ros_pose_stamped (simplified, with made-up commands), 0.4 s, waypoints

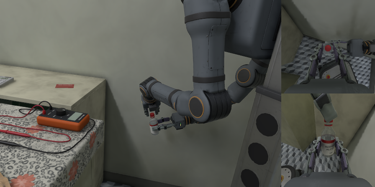R 431 83 570, 34 90 -26, 94 -33 9, 39. L 430 109 647, 50 -41 -76, -34 -90 25, 32. Camera -417 629 1102, 83 -44 -35, -44 -89 8
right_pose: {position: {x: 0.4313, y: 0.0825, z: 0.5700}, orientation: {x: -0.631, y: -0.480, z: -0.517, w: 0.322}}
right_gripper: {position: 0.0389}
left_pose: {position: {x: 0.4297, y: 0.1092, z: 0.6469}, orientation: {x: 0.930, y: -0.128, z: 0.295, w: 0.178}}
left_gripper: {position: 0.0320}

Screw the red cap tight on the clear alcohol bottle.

right_pose: {position: {x: 0.4311, y: 0.0827, z: 0.5700}, orientation: {x: -0.631, y: -0.480, z: -0.517, w: 0.322}}
right_gripper: {position: 0.0299}
left_pose: {position: {x: 0.4330, y: 0.1073, z: 0.6442}, orientation: {x: 0.974, y: -0.166, z: 0.059, w: 0.141}}
